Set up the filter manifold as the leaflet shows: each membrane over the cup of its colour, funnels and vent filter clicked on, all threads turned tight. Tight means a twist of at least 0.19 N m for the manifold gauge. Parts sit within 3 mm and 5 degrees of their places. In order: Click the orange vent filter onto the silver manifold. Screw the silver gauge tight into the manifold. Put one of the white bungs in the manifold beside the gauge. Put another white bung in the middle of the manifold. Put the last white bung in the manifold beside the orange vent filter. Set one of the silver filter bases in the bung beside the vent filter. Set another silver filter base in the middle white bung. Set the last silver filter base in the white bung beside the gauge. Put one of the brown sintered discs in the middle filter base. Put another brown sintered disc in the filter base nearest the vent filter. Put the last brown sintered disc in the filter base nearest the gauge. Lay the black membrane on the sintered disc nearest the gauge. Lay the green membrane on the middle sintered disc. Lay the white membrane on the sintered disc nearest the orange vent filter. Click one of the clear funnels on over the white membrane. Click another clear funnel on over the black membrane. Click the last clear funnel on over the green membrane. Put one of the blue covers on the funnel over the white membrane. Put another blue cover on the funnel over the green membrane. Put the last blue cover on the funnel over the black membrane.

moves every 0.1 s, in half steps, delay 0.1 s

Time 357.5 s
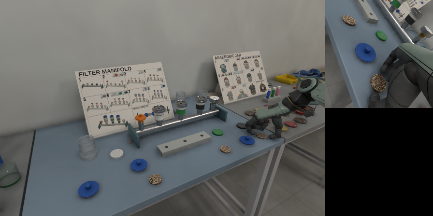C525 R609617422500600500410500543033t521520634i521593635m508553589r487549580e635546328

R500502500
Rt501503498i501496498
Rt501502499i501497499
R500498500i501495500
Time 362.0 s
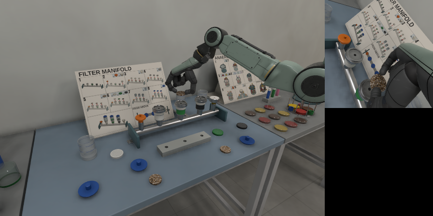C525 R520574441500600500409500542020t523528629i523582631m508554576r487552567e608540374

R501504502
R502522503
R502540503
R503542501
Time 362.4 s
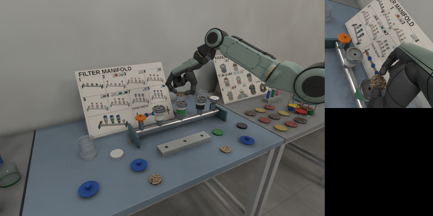C525 R521576441500600500409500542020t522528630i523582631m508554576r487552567e609540374

R503532501
R500522500
R500514500
R500508500
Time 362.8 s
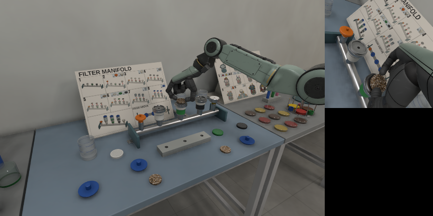C525 R521583442500600500409500542020t522528630i523582631m508554576r487552567e610541373

R502506499
R502504499
hold
hold
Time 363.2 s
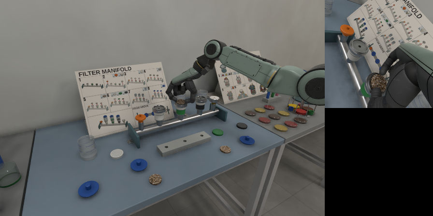C525 R521585441500600500409500542020t522528630i523582631m508554576r487552567e610541373

R501504502t500507497i501491497
Rt500502499i500497499
Rt500499500i500501500
hold
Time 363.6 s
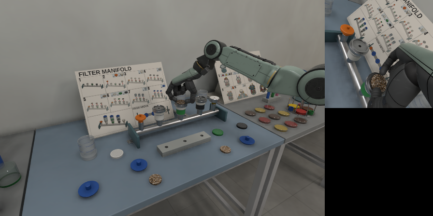C525 R521585441500600500409500542020t522528630i523582631m508554576r487552567e610541373

R500500500t500498500i500502500
R500496500
R498482497t499496500i499505501
R495468489500498500500t499494502i499508501m500499505r500498504
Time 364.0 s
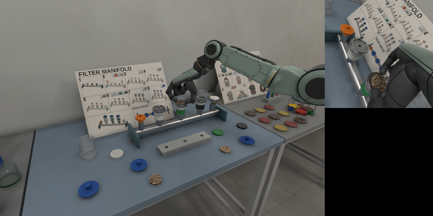C525 R521585441500600500409500542023t522527630i523583631m508554576r487552567e610541373

R488474465500494500500t499496500i499506500m500498508r500497507
R481488437500492500500t500499500m500498509r500498509
R474502418500492500500m500500507r500499507
R471508410500492500500m500501505r500500505
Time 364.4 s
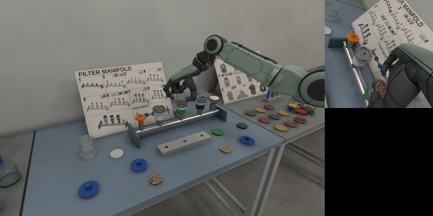C525 R519580434500600500408500539030t521522630i522590631m508552583r487549574e610542370

R470514408500492500500m500501504r500500503
R471516410500492500500r500500502
R471516410497492499500
R471518410497492499500
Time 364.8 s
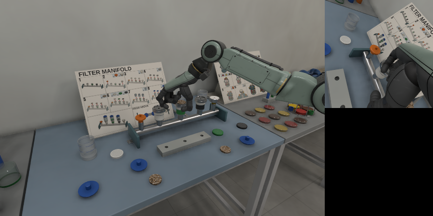C525 R512582414500600501406500533030t521522630i522590631m508553589r487549579e612544362

R471518410500492500500
R471518410498492501500
R473518409498492501500
R473520409498492501500
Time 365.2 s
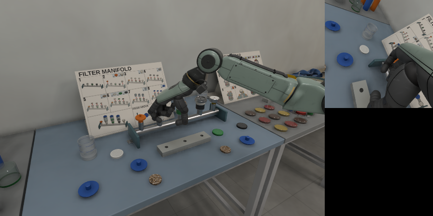C525 R506586396500600501404500528030t521522630i522590631m508553589r487548579e613545356

R471522410500492500500
R472524414500494500500
R473522421498494501500
R478520429498494501500
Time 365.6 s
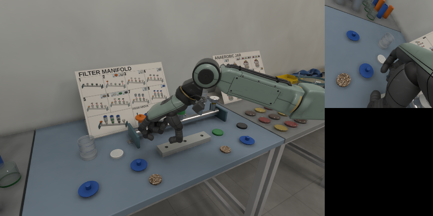C525 R499591374501600501402501522030t521522630i522591631m508553589r487548579e612545352

R483518445
R488514461498498501500
R494506478
R499502494
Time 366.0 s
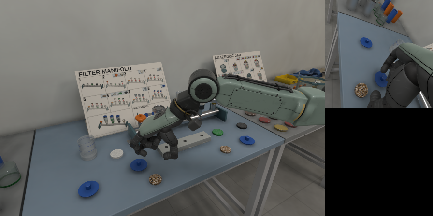C525 R495595362501600500402501519030t521522630i522591631m508553589r487548579e610544349

hold
hold
R500530500
R500562500
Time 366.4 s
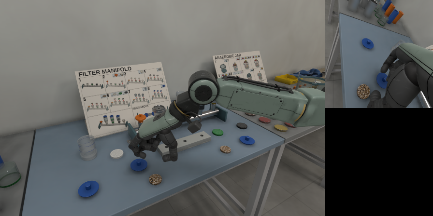C525 R495596360500600500402500519030t521522630i522591631m508553589r487548579e610544349

R500578500
R501576502501500502500
R501562502
R502542499
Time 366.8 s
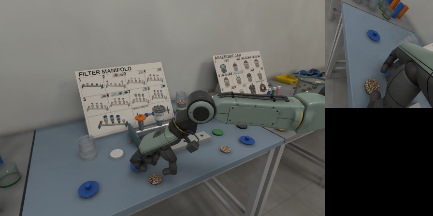C525 R494611360500600500402501519030t521522630i522591631m508553589r487548579e610544349

R500520500
R500506500
hold
hold
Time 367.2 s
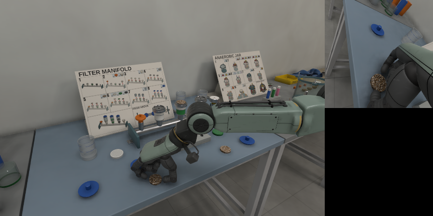C525 R495617360500600500402500519030t521522630i522591631m508553589r487548579e609544349

Rt500501499i500498500
Rt501504499i501495500
R499498498t501504499
Ri501496499
Rt500502500i500495500
Rt500504500i500495500
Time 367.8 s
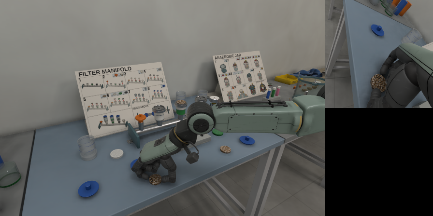C525 R494617360500600500402500519024t522526629i523586631m508553589r487548579e609544349

Ri500495500
Rt500504500i501495500
Rt500502498i501496498m500500499
Rt500506497i501492496m500500496r500500497
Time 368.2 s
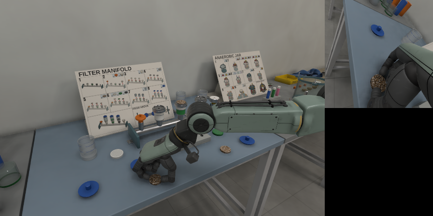C525 R494617360500600500402500519020t522528629i523582631m508553589r487548579e609544349

R500498500t501510496i502489495r500500496
R499482503m500500496
R501464509t501511496i502488495m500500496r500500497
R501448525m500500496r500500497
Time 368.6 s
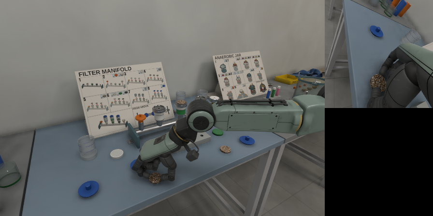C525 R494614361500600500402500519019t523528629i523582631m508553585r487548576e610544349

R502438541m500500496r500500497
R500432558m500500496r500501497
R500432570t500511496r500501497
R501436579m500500497r500501497
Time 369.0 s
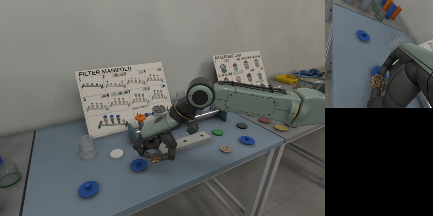C525 R495600371499600500402499519019t523528629i523582631m508553579r487549572e610544351

R501442583
R502450588m500501498r500501498
R502456592
R501464595
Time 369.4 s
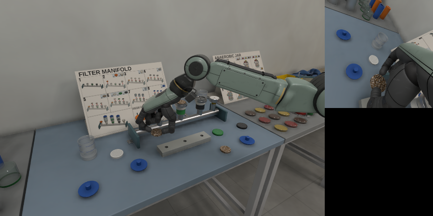C525 R495588390499600500402499519020t523528630i523582631m508553577r487550569e606543357

R500468596m500501499r500501499
R501468595
R501468595
R502468588
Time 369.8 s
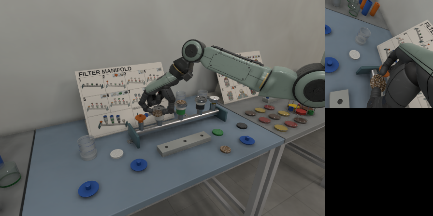C525 R496581411500600500402500519020t523528630i523582631m508555576r487551568e600539366

R502468576
R503472559
R502478541
R501488521
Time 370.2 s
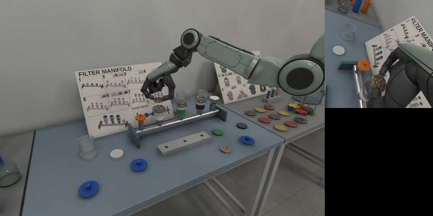C525 R496574427500600500402500519020t523528630i523582631m508555576r487551568e595535375

hold
hold
hold
hold
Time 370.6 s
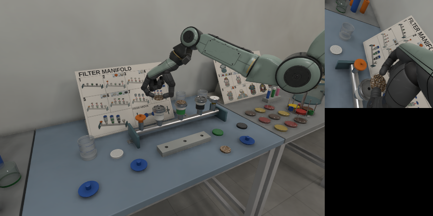C525 R496573428500600500402500519020t523528630i523582631m508555576r487551568e595534377

R498524501500498500500
R499544503
R501544502
R500534500
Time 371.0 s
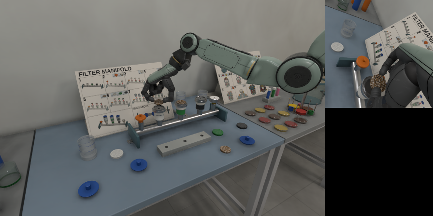C525 R496580429500600500402500518020t523528630i523582631m508555576r487551568e595534377

R500522500
R500514500
R500508500
R500506500
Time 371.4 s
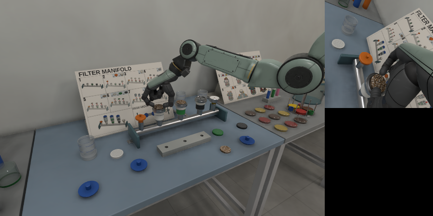C525 R496584428500600500402500518020t523528630i523582631m508555576r487551568e595534377

hold
hold
R500504500t499508497i502491497
Rt500503499i501497499
Rt500499500i500501500
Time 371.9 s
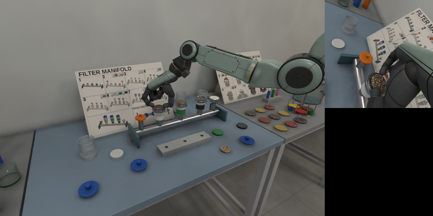C525 R496585428500600500402500518020t523528629i523582631m508555576r487551568e595534376

hold
R500502500t500498500
R502496499i499502500
R502482499t500497500i499505501
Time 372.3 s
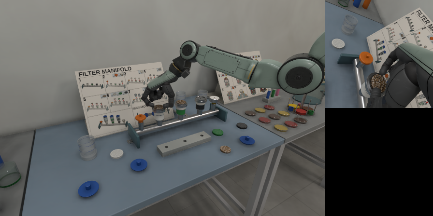C525 R496585428500600500402500518022t523527629i523582630m508555576r487551568e596534376

R505466497t499494502i499508500m500499504r500499503
R526458489500496500500t499496501i499507501m500498508r500498507
R550462479500492500500t499498500m500498509r500497508
R572480468500490500500i500501500m500499508r500498508
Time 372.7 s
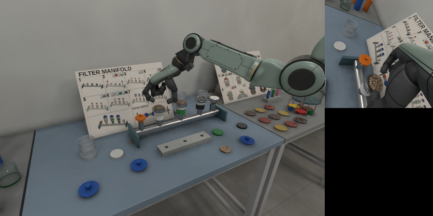C525 R500578427500600500401500516030t522522631i522590631m508553581r487550572e597535376

R586498460499488498500m500500506
R591512457499488498500r500500503
R589520458499490498500
R590524460499490498500m500500501r500500501
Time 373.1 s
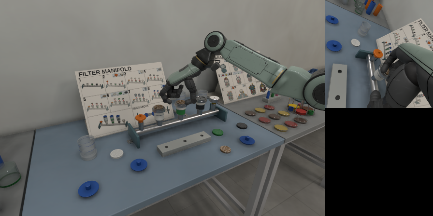C525 R518578418499600501400499508030t522522630i522591631m508552589r487548579e611542368

R588526461497488499500
R588528461497490499500
R587532459499490498500
R586536460499490498500
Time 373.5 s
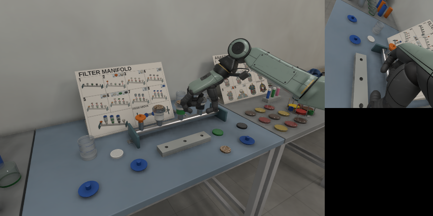C525 R538583409499600500400499500030t522522630i522591631m508552589r487548579e626547356

R582540462499492498500
R573540465499492498500
R564538471499492498500
R549530477
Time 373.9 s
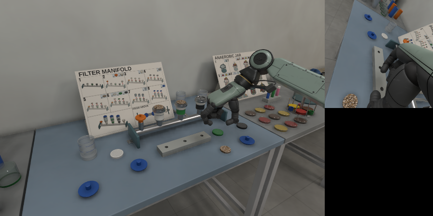C525 R555592401499600500400499494030t522522630i522591631m508552589r487548579e638548343

R535522484499498498500
R518512491
hold
hold
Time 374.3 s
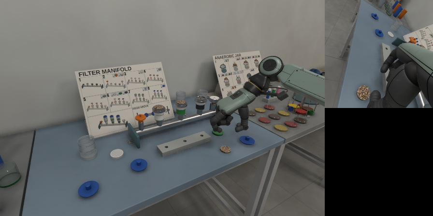C525 R562596398499600500400499492030t522522630i522591631m508552589r487548580e643547337

R500500500
R500506500
R503532501
R503560501
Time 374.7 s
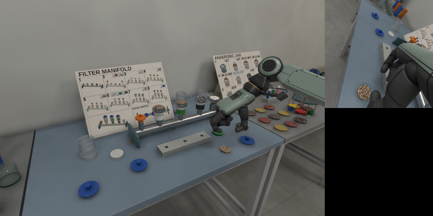C525 R562597398500600499400500492030t522522630i522591631m508552589r487548579e643547337

R501576502
R501576502
R500560500
R500542500
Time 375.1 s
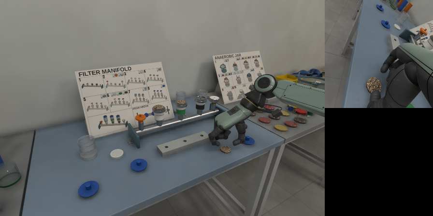C525 R562613398500600499400500492030t522522630i522591631m508552589r487548580e642547337

R500522500
hold
hold
Rt500502499i500498499
Rt501505499i501495500
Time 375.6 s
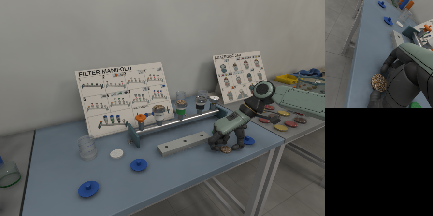C525 R562617398500600499400500492030t522522630i522591631m508552589r487548580e642547337

R500498500i501495500
Ri500495500
Rt500503500i500495500
Rt500503500i501495500
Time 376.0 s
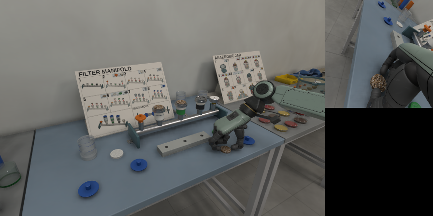C525 R562617398500600500400500492023t523527629i523585631m508552589r487548580e642547337

Rt500503500i501495500
Rt500500499i500498499
Rt500504498i501494497m500500498r500501498
Rt500508497i501491496m500500496r500500496
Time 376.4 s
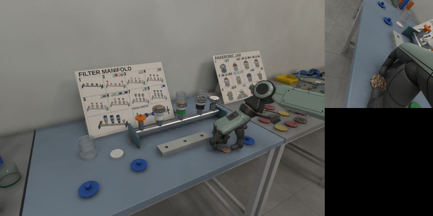C525 R562617398500600499400500492020t522527629i523582631m508552589r487548579e642547337

R500496500t501510497i502490496
R500482500t501511496i502488495m500500496r500500497
R499466503m500500496r500500497
R496448512m500500496r500500497
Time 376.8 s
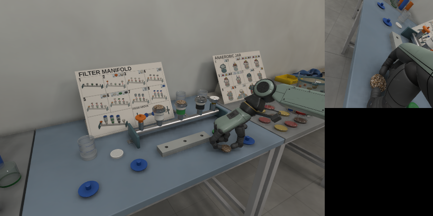C525 R562614398500600500400500492020t523528629i523582631m508552584r487549575e642547337

R493434523500502500500t500511496m500500496r500500497
R490426537500504500500m500500496r500501497
R484424547500506500500
R480426556499506498500m500501497r500501497
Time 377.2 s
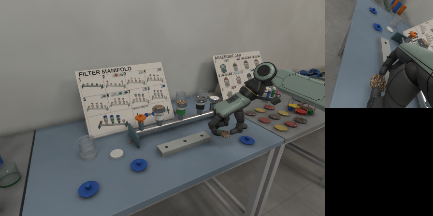C525 R560599404499600500400499494020t523528629i523582631m508552579r487549571e640547340

R480434564499506498500
R479440569500506500500
R477448575500506500500m500501499r500502499
R474458581500506500500
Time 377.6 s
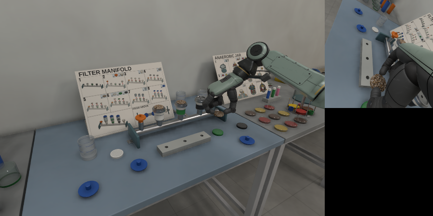C525 R556585419500600500400500499020t523528629i523582631m508553577r487550569e632548352

R474466584500508500500
R473474587500508500500
R473478587502506499500
R475478578502506499500
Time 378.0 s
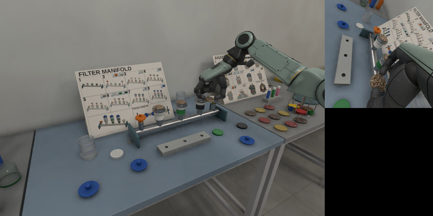C525 R550578438500600499400500504021t523528629i523582631m508554576r487552568e623545368

R477478570501506502500
R482482555501504502500
R488486538503504501500
R495492519
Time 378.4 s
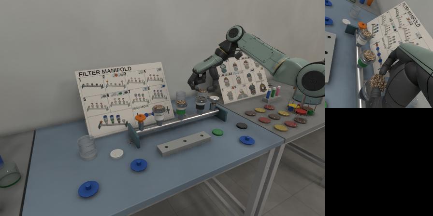C525 R546574452500600499400500508021t523528629i523582631m508554576r487552568e617539382

hold
hold
hold
R498522501
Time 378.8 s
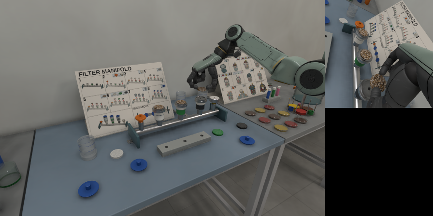C525 R545574454500600500400500509021t523528629i523582631m508554576r487552568e616539383

R499544503
R501544502
R501532502
R502522499
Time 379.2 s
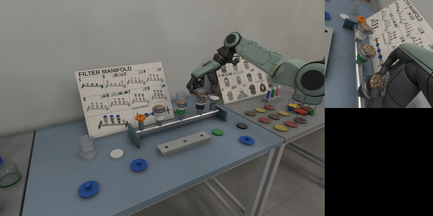C525 R545582454500600500400500509020t523528629i523582631m508554576r487552568e616539382

R502514499
R500510500
R500508500
hold
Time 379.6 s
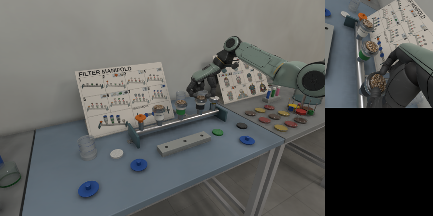C525 R545585454500600500400500509021t523528629i523582631m508554576r487552568e617539382

hold
R500502500t499508497i501491497r500500499
Rt500503499i501497499r500500499
Rt500499500i500501500r500500501
Rr500500501
